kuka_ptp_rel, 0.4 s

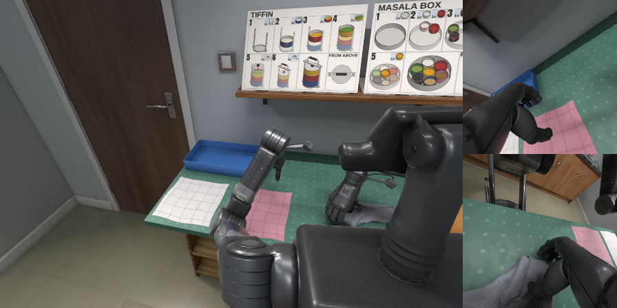R joints 92 28 -97 85 113 -76 -84, 460 -84 801, 12 -13 -98, -70 69 -18, 59, tips 15 10 124, 21 84 126, 4 84 126, -12 85 122, -27 86 109. L joints 57 18 -25 108 23 -111 31, 550 159 932, 0 0 -100, -100 0 0, 60, tips 15 -9 124, 21 -84 126, 4 -84 125, -12 -85 122, -28 -87 109. Torso joints 216. Base. Camera -196 194 1509, 82 15 -55, 14 -99 -7

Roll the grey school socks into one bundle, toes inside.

R: PTP_REL {A1 -0.23, A2 0.14, A3 0.16, A4 -1.27, A5 0.09, A6 -0.58, A7 -1.29}
R: GRIP(45.1)
R: SET_thumb({thumb_x 0.1, thumb_y 3.9, thumb_z -0.1})
R: SET_index({index_x 0.9, index_y -5.5, index_z 0.0})
R: SET_middle({middle_x 0.0, middle_y -7.3, middle_z 0.1})
R: SET_ring({ring_x 0.0, ring_y -7.0, ring_z 0.0})
R: SET_little({little_x 0.1, little_y -7.6, little_z 0.1})
L: PTP_REL {A1 0.01, A2 -0.01, A3 -0.01, A4 -0.06, A5 -0.01, A6 0.03, A7 -0.01}
L: GRIP(60.2)
